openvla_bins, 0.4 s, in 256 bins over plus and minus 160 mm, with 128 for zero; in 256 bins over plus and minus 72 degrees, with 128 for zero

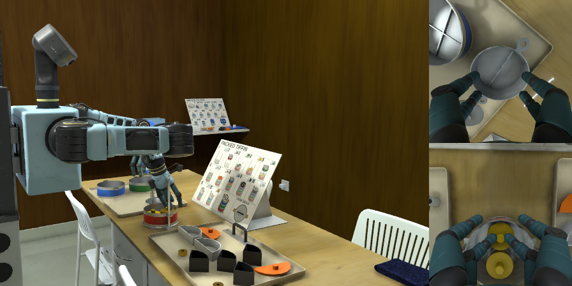R -161 227 1473, 29 90 33, 53 13 -84, 55, tips 19 -35 131, 19 36 131, -19 13 132, -19 -13 132. L -344 138 1870, -1 99 15, 41 -13 90, 66, tips 18 41 131, 19 -40 131, -19 -41 131, -19 41 131. Base. Camera 524, 1 -99 -16

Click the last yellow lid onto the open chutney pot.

128 132 129 128 128 128 126 128 128 128 128 128 128 128 128 128 128 128 128 128 128 128 128 128 128 150 128 128 128 128 128 128 128 128 128 128 128 128 128 128 128
